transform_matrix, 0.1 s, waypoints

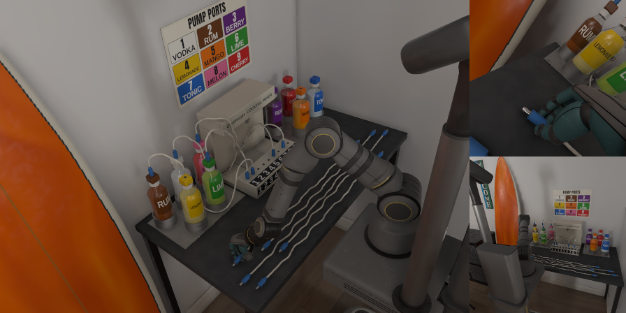R 442 240 13, 0 11 -99, 100 -2 0, 8, tips 12 29 104, 20 50 106, 5 49 104. Base. Camera -172 797 1072, 56 -55 -62, -75 -65 -11
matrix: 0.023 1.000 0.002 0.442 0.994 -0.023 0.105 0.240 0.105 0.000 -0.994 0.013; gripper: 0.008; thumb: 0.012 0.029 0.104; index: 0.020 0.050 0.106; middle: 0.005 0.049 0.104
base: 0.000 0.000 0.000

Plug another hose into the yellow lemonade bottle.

matrix: 0.031 1.000 0.008 0.442 0.994 -0.031 0.103 0.240 0.103 0.005 -0.995 0.022; gripper: 0.000; thumb: 0.015 0.048 0.097; index: 0.018 0.039 0.102; middle: 0.004 0.042 0.101
